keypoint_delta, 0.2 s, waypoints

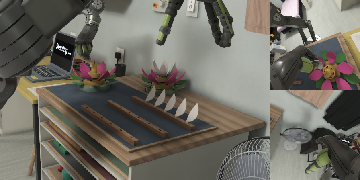R 111 106 681, 0 100 -1, 99 0 17, 96, tips 15 -12 123, 21 106 124, 4 106 125, -13 107 122, -28 104 102. L -200 331 1544, 16 97 21, 58 -26 77, 0, tips 15 -40 124, 23 -53 125, 6 -51 125, -10 -42 56, -22 -42 51. Base. Camera 493, 1 29 96, 100 -4 0

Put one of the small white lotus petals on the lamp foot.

R500500500 L485512509509500493505500496t501491497i499502499m500504498r500500500l501500500 B500500500
